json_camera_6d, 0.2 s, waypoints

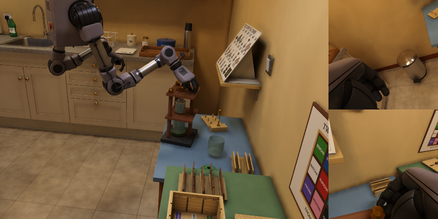R 149 -108 1470, 31 74 60, 58 35 -73, 15, tips 8 32 123, 22 65 126, 5 60 123, -12 43 56, -28 40 51. L -320 -271 1920, -5 89 45, -89 16 -42, 31, tips 15 -24 125, 23 -70 125, 5 -69 125, -11 -40 66, -27 -37 59. Base. Camera 792, 5 -91 -40
{"right": {"position": [0.149, -0.108, 1.470], "rotation": [0.752, -0.574, 0.324, 0.583, 0.349, -0.734], "gripper": 0.015, "thumb": [0.008, 0.032, 0.123], "index": [0.022, 0.065, 0.126], "middle": [0.005, 0.060, 0.123], "ring": [-0.012, 0.043, 0.056], "little": [-0.028, 0.040, 0.051]}, "left": {"position": [-0.320, -0.271, 1.920], "rotation": [0.443, 0.427, -0.788, -0.895, 0.161, -0.416], "gripper": 0.031, "thumb": [0.015, -0.024, 0.125], "index": [0.023, -0.070, 0.125], "middle": [0.005, -0.069, 0.125], "ring": [-0.011, -0.040, 0.066], "little": [-0.027, -0.037, 0.059]}, "base": [0.000, 0.000, 0.000]}

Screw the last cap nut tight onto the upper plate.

{"right": {"position": [0.152, -0.110, 1.472], "rotation": [0.749, -0.578, 0.324, 0.588, 0.354, -0.728], "gripper": 0.016, "thumb": [0.011, 0.032, 0.123], "index": [0.022, 0.066, 0.126], "middle": [0.005, 0.061, 0.123], "ring": [-0.012, 0.042, 0.056], "little": [-0.028, 0.040, 0.051]}, "left": {"position": [-0.319, -0.272, 1.921], "rotation": [0.443, 0.426, -0.789, -0.895, 0.163, -0.414], "gripper": 0.031, "thumb": [0.015, -0.024, 0.125], "index": [0.023, -0.069, 0.125], "middle": [0.005, -0.069, 0.125], "ring": [-0.012, -0.041, 0.065], "little": [-0.027, -0.037, 0.058]}, "base": [0.000, 0.000, 0.000]}
